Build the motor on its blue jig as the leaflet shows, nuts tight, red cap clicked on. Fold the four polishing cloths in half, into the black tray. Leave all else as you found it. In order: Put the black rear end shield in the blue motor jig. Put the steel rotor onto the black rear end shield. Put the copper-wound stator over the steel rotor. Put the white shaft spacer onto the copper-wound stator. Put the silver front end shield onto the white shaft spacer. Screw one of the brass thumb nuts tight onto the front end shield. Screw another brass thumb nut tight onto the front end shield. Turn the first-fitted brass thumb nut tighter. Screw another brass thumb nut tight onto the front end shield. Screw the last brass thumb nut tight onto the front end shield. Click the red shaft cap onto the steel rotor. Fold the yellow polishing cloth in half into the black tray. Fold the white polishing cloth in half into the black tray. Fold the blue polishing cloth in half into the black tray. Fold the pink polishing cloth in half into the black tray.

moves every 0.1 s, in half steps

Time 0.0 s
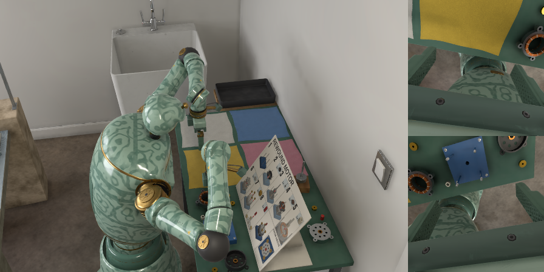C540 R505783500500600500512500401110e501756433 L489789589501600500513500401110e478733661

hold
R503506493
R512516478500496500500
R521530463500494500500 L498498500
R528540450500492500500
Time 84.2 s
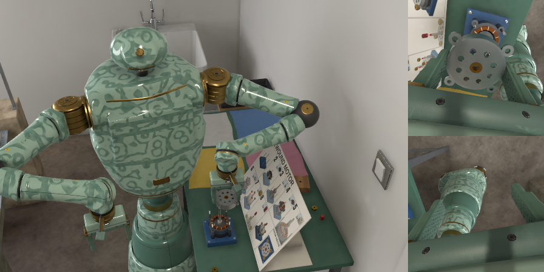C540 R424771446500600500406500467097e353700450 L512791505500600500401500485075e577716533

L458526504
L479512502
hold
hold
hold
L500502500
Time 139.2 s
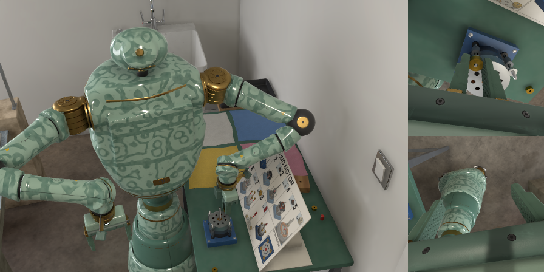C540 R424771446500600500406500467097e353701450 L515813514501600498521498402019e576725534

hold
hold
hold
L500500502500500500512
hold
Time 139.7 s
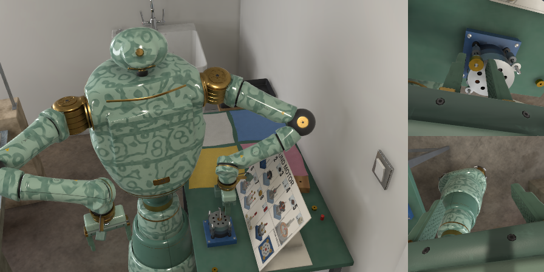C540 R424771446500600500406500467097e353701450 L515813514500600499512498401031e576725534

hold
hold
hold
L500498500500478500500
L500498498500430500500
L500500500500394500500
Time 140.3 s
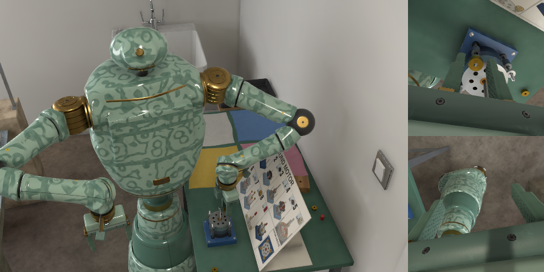C540 R424771446500600500406500467097e353701450 L515813514501600498545498411031e576726535

L500500500500382500500
L498500500500380500500
L500500500500378500500
L500500500500378500500
L500498500500380500500
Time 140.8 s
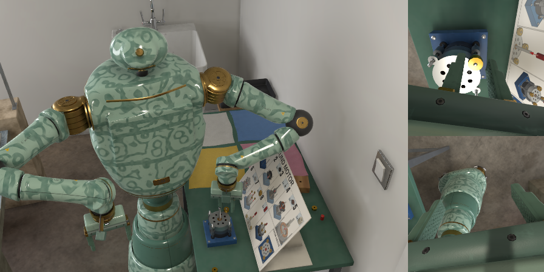C540 R424771446500600500406500467097e353701450 L515813514502600499600498501031e576730539

L498498500500380500500
L498500502500380500500
L500500502500380500500
L500500500500380500500
L500500500500380500500
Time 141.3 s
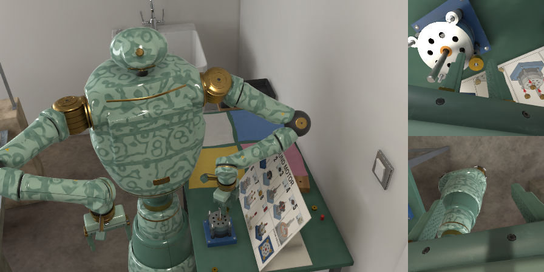C540 R424771446500600500406500467097e353701450 L515813514502600500542499591031e575734543

L500500500500378500500
L498498502500402500500
L500498502500450500500
L500500500500486500500
hold
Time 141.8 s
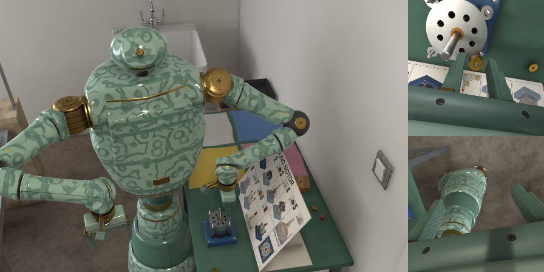C540 R424771446500600500406500467097e353701450 L515813514502600500487500599031e575736546

hold
hold
L498498502500500500497
L498498500500500500497
L500500500500500500497
L500500500500500500497
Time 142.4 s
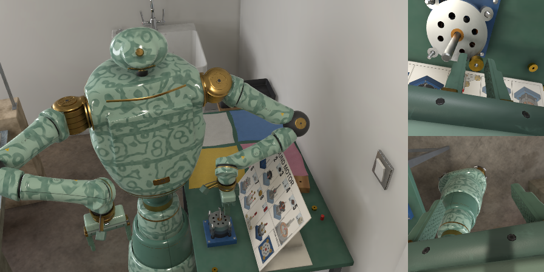C540 R424771446500600500406500467097e353701450 L515813514502600500487500599025e575736546

L500500502500500500497
L500498502500500500497
L500500500500500500497
L500500500500500500497
L500500500500500500497
L500498500500500500497
hold
L500498500500500500497
L500498500500500500497
L500498500500500500497
L500498500500500500497
L500498500500500500497
L500498500500500500497
L500498500500500500497
L500498500500500500497
L500498500500500500497
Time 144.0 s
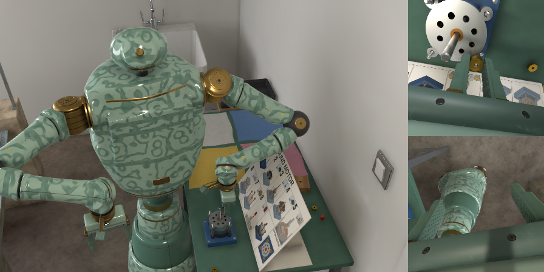C540 R424771446500600500406500467097e353701450 L515813514501600500487500599019e575736546

L500498500500516500497
L500498500500546500497
L500500500498570500497
L500500500498578500500
L500500500500580500500
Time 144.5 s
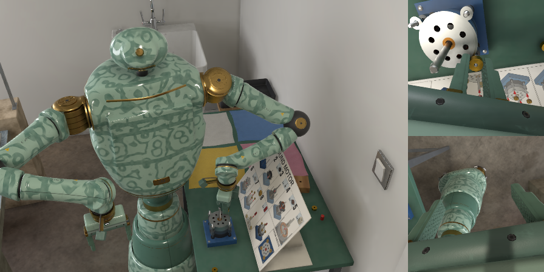C540 R424771446500600500406500467097e353701450 L515813514502600500532500595019e575735545

L500498500500580500500
L500498500500580500500
L502498500498580500500
L502498500498580500500
L502500500500580500500
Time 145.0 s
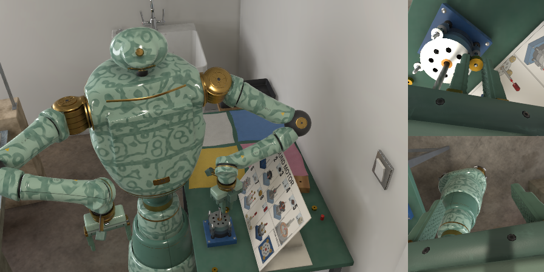C540 R424771446500600500406500467097e353701450 L515813514502600499588499548019e575733543

L500498500500580498500
L500498500498580498500
L500500500500580500500
L500500500500580500500
L500500500500580500500
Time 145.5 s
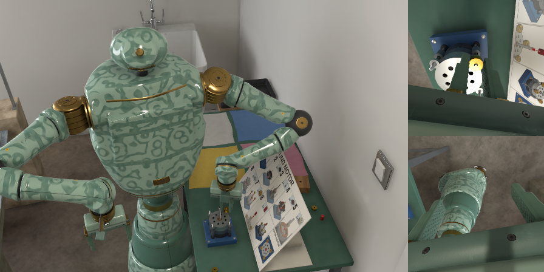C540 R424771446500600500406500467097e353701450 L515813514502600499597498475019e576731540

L500498500500578500500
L500498502500580500500
L500498502500580500500
L500498502500580500500
L500498502500580500500
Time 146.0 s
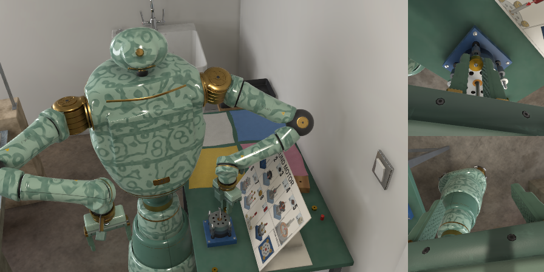C540 R424771446500600500406500467097e353701450 L515813514501600499555498416019e576729538

L500498502500580500500
L500498502498566500500
L500498502498534500500
hold
hold
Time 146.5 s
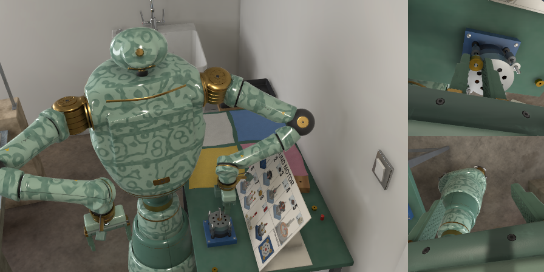C540 R424771446500600500406500467097e353701450 L515813514501600498512498401019e576727536

L500500502500500500512
hold
hold
hold
L500498498500478500500
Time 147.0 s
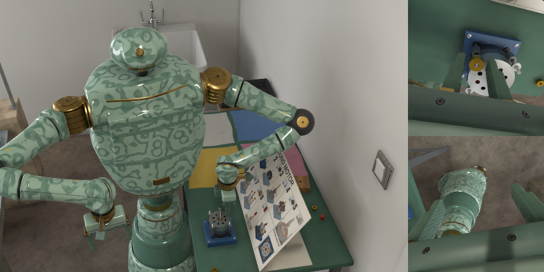C540 R424771446500600500406500467097e353701450 L515813514501600498514498401031e576727537

L500498498500430500500
L500500500500394500500
L500500500500380500500
L500500500500380500500
L500500500500380500500
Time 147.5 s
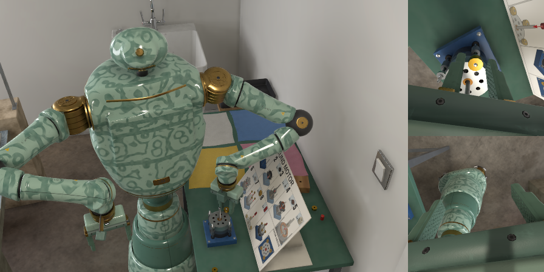C540 R424771446500600500406500467097e353701450 L515813514502600498590498457031e576731540

L500498500500378500500
L500498500500378500500
L500500500500380500500
L498500502500380500500
L498500502500380500500
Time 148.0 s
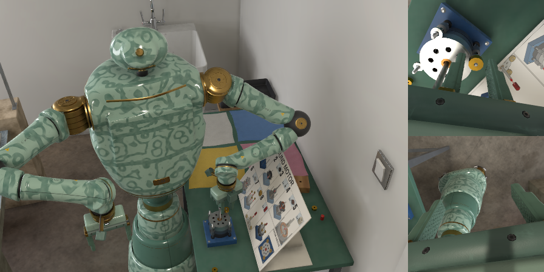C540 R424771446500600500406500467097e353701450 L515813514502600500578498563031e575734544

L500500500500380500500
L500500500500378500500
L500498502500380500500
L500498502500402500500
L498500500500448500500
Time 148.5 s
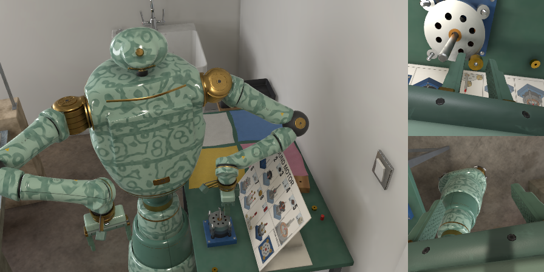C540 R424771446500600500406500467097e353701450 L515813514502600500489500599031e574737547

L498500500
hold
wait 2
L500500500500500500497
L500500500500500500497
L500500500500500500497
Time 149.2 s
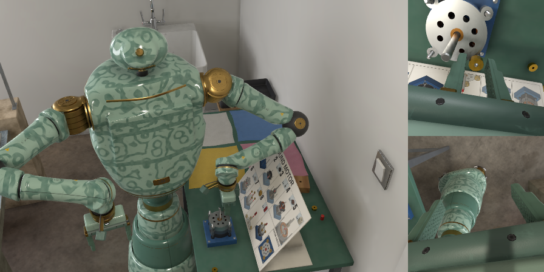C540 R424771446500600500406500467097e353701450 L515813514502600501487500599028e574738547

L500498502500500500497
L500498502500500500497
L500500500500500500497
L500500500500500500497
L500500500500500500497
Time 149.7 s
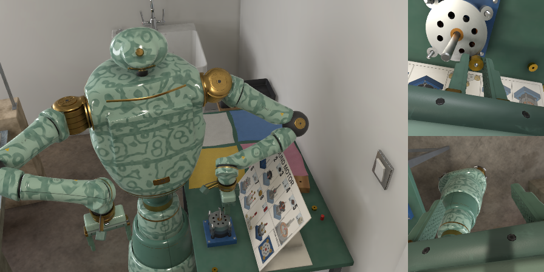C540 R424771446500600500406500467097e353701450 L515813514502600501487500599021e574737547

L500500502500500500497
L500500500500500500497
hold
L500500500500500500497
L500500500500500500497
L500500500500500500497
L500500500500500500497
L500500500500500500497
L500500500500500500497
L500500500500500500497
L500500500500500500497
L500500500500500500497
L500500500500516500497
L500500500500546500497
L500500500500570500497
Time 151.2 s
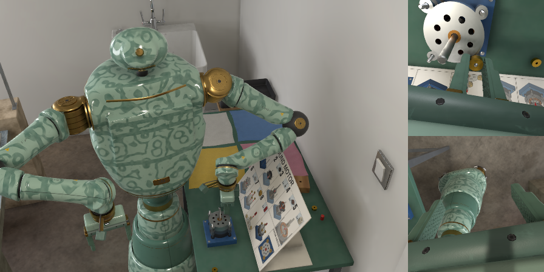C540 R424771446500600500406500467097e353701450 L515813514502600501503499600019e574737547

L500500500500580500497
L500500500500580500497
L500500500498580500500
L500500500498580500500
L500500500500580500500
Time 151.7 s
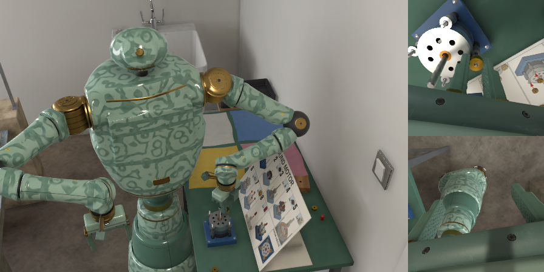C540 R424771446500600500406500467097e353701450 L515813514502600500570499572019e575736545

L500500500500580500500
L500500500500580500500
L500500500500580500500
L500500500498580500500
L500500500498580500497
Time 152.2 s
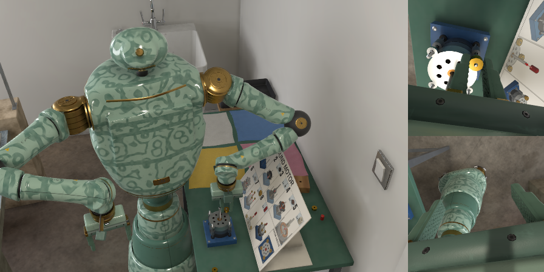C540 R424771446500600500406500467097e353701450 L515813514502600499600498505019e575734543

L500500500500580500500
L500500500500580498500
L500500500500580498500
L500500500500580500500
L500498500500580500500
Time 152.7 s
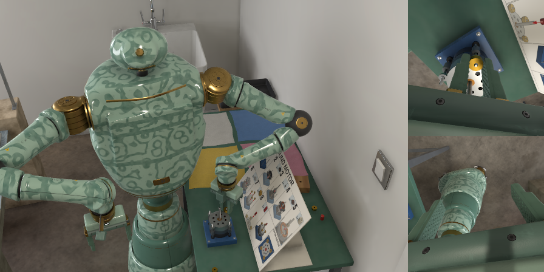C540 R424771446500600500406500467097e353701450 L515813514502600498577497436019e576732541

L500498500500580500500
L500498500500580500500
L500500500500580500500
L500498500498566500500
L500498502498534500500
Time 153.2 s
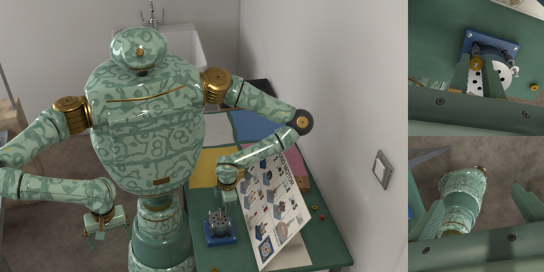C540 R424771446500600500406500467097e353701450 L515813514501600498517498401019e576729539

L500498502500510500500
hold
hold
L500500500500500500512
hold
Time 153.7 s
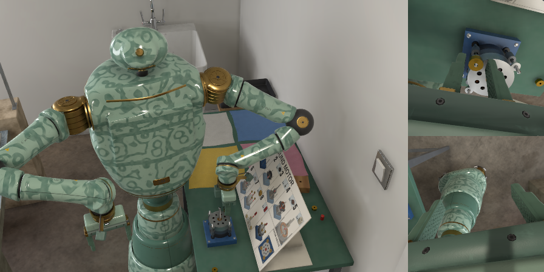C540 R424771446500600500406500467097e353701450 L515814514501600498512498401031e576729539

hold
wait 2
L500498502500478500500
L500498502500430500500
L500500500500394500500
L500500498500382500500
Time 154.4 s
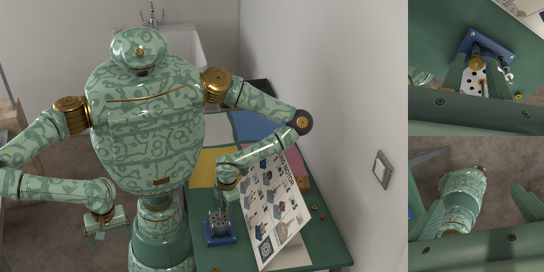C540 R424771446500600500406500467097e353701450 L515813514501600498554498416031e576731540

L500500500500380500500
L500500502500378500500
L500500502500378500500
L500498500500380500500
L502498500500380500500
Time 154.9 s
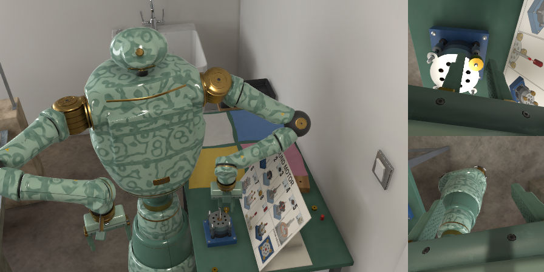C540 R424771446500600500406500467097e353701450 L515813514502600499599498512031e575735544

L500500500500380500500
L500500500500380500500
L498500502500380500500
L500500502500380500500
L498500500500380500500
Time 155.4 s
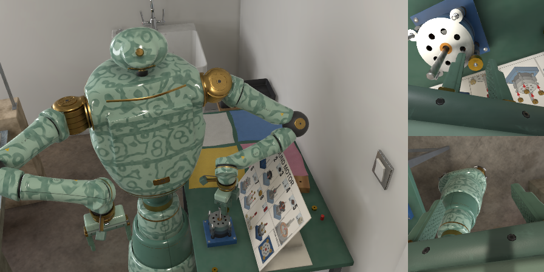C540 R424771446500600500406500467097e353701450 L515814514502600500533499595031e574738547

L498498500500400502500
L500498500500448500500
L500500500500486500500
hold
hold
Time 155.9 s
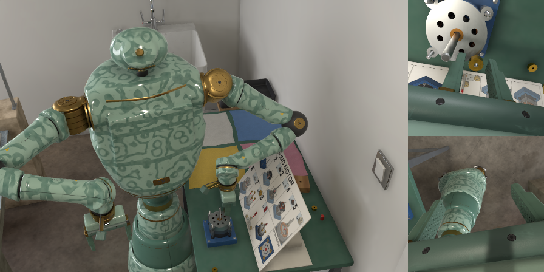C540 R424771446500600500406500467097e353701450 L515814514501600501487499599031e574739549

hold
L500498500500500500497
L500498500500500500497
L500500500500502500497
L500500502
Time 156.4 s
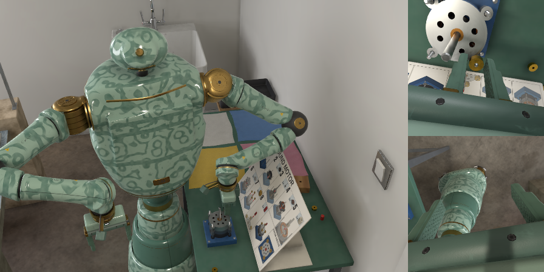C540 R424771446500600500406500467097e353701450 L515814514501600501488499599025e574739549

L500500502500500500497
hold
L500500500500500500497
hold
L500498500500500500497
hold
L500498500500500500497
L500498500500500500497
L500498500500500500497
L500498500500500500497
L500498500500500500497
L500498500500500500497
L500498500500500500497
L500498500500500500497
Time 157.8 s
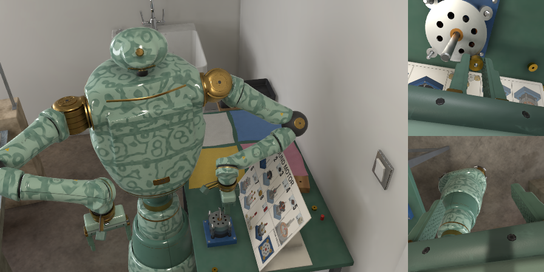C540 R424771446500600500406500467097e353701450 L515814514501600501488499599019e574739549

L500498500500504500497
L500498500500530500497
L500498500500560500497
L500498500498576500497
L500498500498580500500
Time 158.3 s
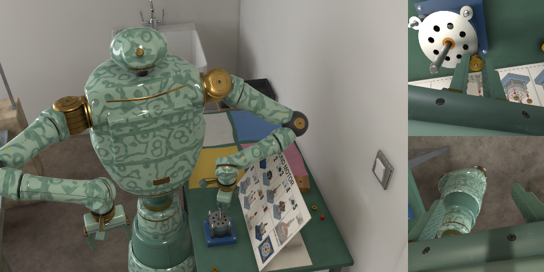C540 R424771446500600500406500467097e353701450 L515814514502600500532499595019e574738548

L500500500500580498500
L500500500500580498500
L500500500500580500500
L500498500500580500500
L500498500498582500500
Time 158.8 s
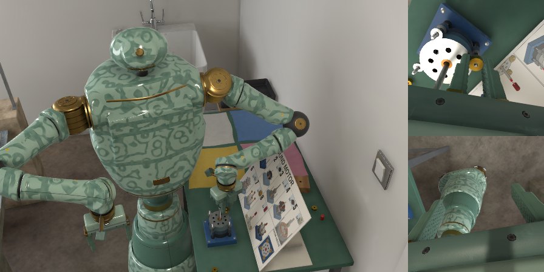C540 R424771446500600500406500467097e353701450 L515814514503600500588498548019e574737546

L500498500498580500500
L500498500500580500500
L500498500500580500500
L500498500500580500500
L500498500500580500500
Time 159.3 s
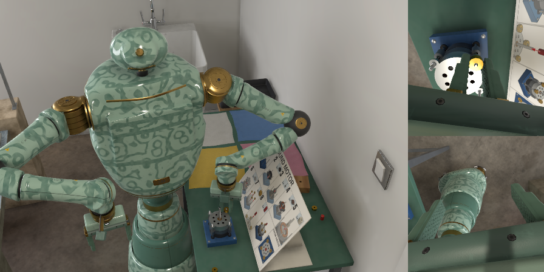C540 R424771446500600500406500467097e353701450 L515814514502600499597498475019e575735544

L500498500500580500500
L500498502498582500500
L500500502498582500500
L500500502500580500500
L500500502500580498500
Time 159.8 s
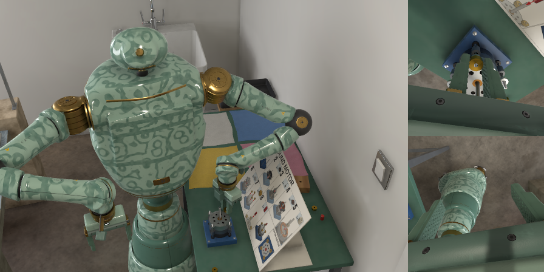C540 R424771446500600500406500467097e353701450 L515814514501600498555497416020e576732542

L500498500500580498500
L498498500500578500500
L500500502500552500500
hold
hold
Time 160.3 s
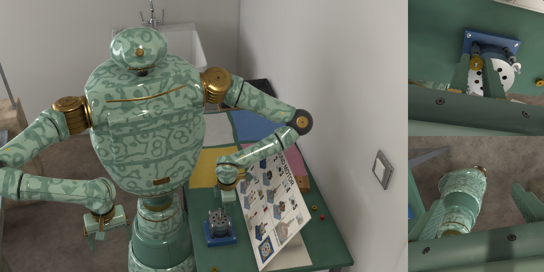C540 R424771446500600500406500467097e353701450 L515814514501600498512498401019e576731541

L500500502500500500500
L500500500500500500512
hold
hold
hold
L500498500500478500500
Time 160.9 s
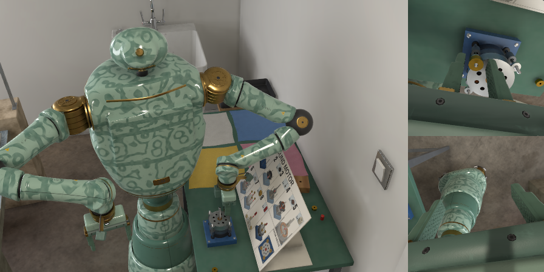C540 R424771446500600500406500467097e353701450 L515814514501600498512498401031e576731541

L500498500500430500500
L500500502500394500500
L500500502500382500500
L500500500500380500500
L502500500500380500500
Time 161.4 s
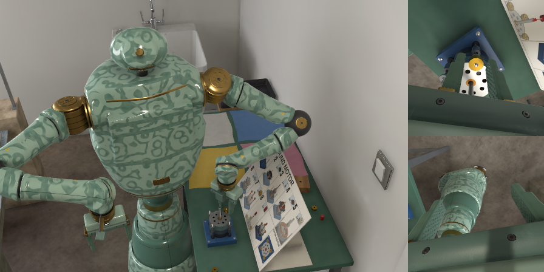C540 R424771446500600500406500467097e353701450 L515814514502600498585497448031e575734543

L502500500500380500500
L500498502500378500500
L498498502500378500500
L498500502500380500500
L500500500500380500500
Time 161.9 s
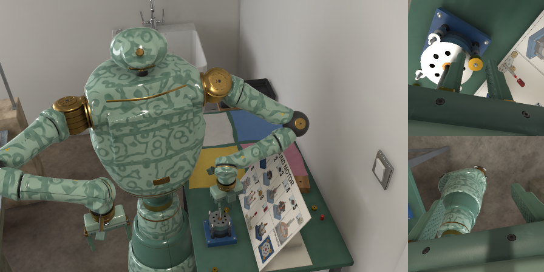C540 R424771446500600500406500467097e353701450 L515814514503600500584498554031e574737547

L500500500500378500500
L500500500500380502500
L500500500500380502500
L500498500500400500500
L498498500500448500500
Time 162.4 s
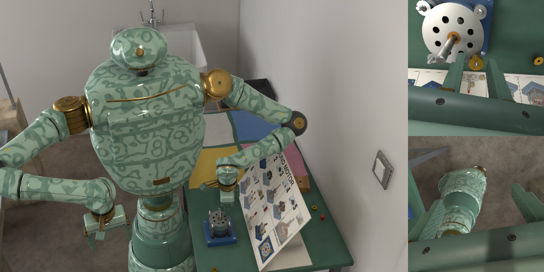C540 R424771446500600500406500467097e353701450 L515814514501600501494500600031e574739550

L498500502500486500500
hold
hold
hold
L500498500500500500497
L500498500500500500497
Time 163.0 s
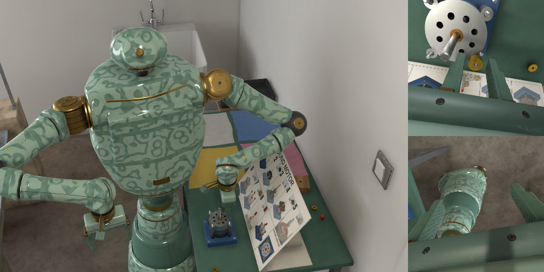C540 R424771446500600500406500467097e353701450 L515813514501600501487500599028e574740550

hold
L500500500500500500497
hold
L500500500500500500497
hold
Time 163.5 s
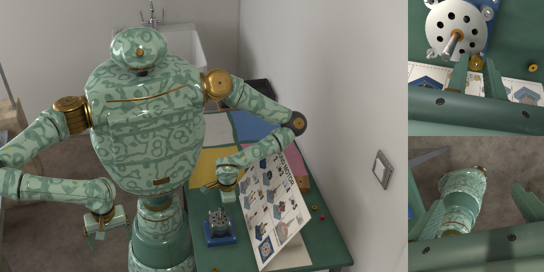C540 R424771446500600500406500467097e353701450 L515814514501600501487499599022e574740550

L500500500500500500497
hold
L500500502500500500497
hold
L500500502500500500497
L500500500500500500497
L500500500500500500497
L500500500500500500497
L500500500500500500497
L500500502500500500497
L500500502500500500497
L500500502500500500497
L500500502500500500497
L500500500500516500497
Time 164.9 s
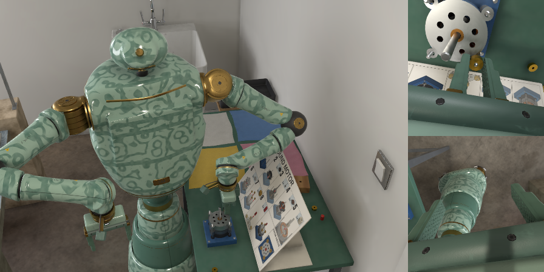C540 R424771446500600500406500467097e353701450 L515814514501600501487500599019e574740550

L500500500500546500497
L500500500500572500500
L500500500500580500500
L500498500500580500500
L500498500498580500500
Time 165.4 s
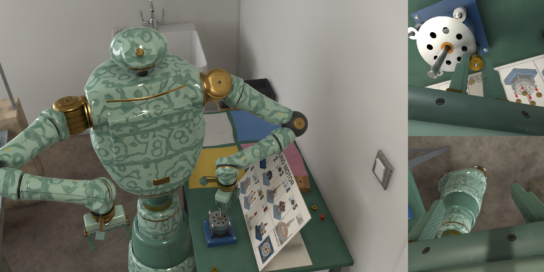C540 R424771446500600500406500467097e353701450 L515814514502600501545499589020e574739548

L498500502498580500500
L500500500500490500500
hold
hold
hold
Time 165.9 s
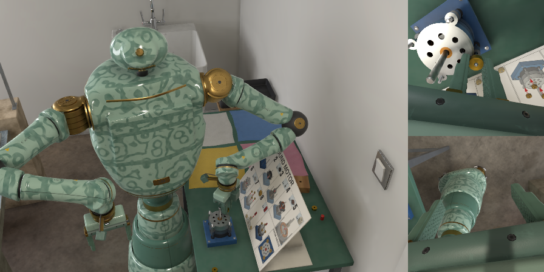C540 R424771446500600500406500467097e353701450 L515814514502600500554499584019e574738549

hold
L500500500500500500511
hold
hold
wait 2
L500498502500482500500
